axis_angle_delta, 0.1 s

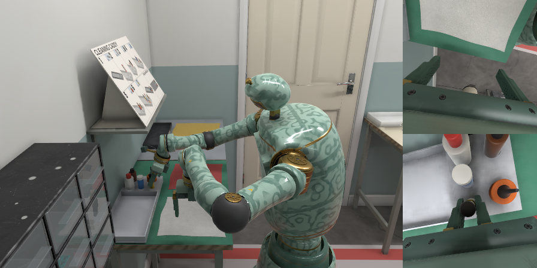R 647 -100 60, 42 -1 -91, 0 -100 2, 21. L 434 208 125, 0 -1 -100, -100 -1 0, 110. Base. Camera 362 1092 788, 4 -92 -39, -100 -4 -3

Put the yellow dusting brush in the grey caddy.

right position: 0.0 0.0 -1.1; gripper: 1.5
left position: 0.0 0.0 0.0
base: 0.0 0.0 0.0
